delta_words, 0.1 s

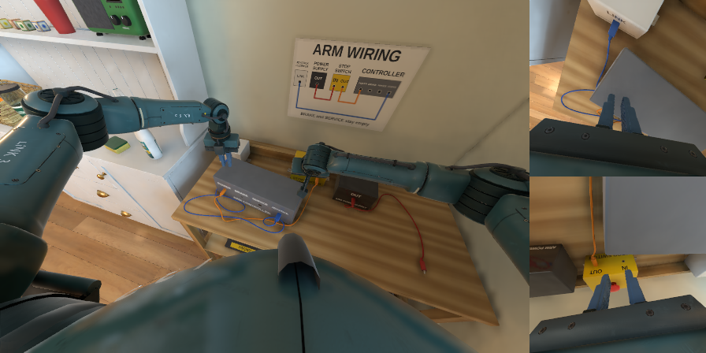R 150 472 436, 9 83 54, -99 -1 17, 27. L -143 467 484, 0 100 -1, 100 0 -8, 13. Base. Camera 612, 0 75 66, 100 0 0

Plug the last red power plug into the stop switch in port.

R right 2 near 1 tipaway 0 L right 2 up 1 near 1 tipaway 0 B501509520
